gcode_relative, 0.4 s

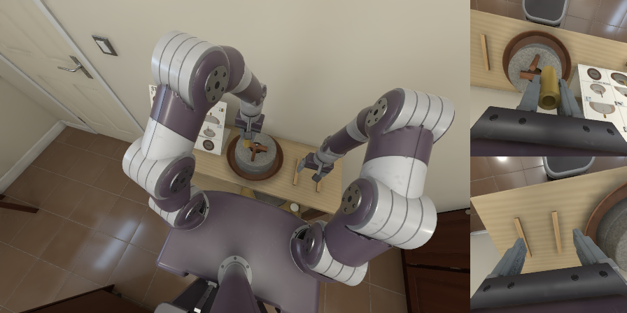R 385 -209 157, 1 0 -100, -1 100 0, 83. L 394 89 293, 0 1 -100, 0 100 1, 31. Base. Head 17 62. Camera 4 18 867, 44 14 -88, 30 -95 0

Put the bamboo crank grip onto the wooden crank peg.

T1 G91 G1 X0.0 Y-0.1 Z0.0
T2 G91 G1 X0.7 Y-8.6 Z1.9 A0.0 B0.0 C0.0 S0.4
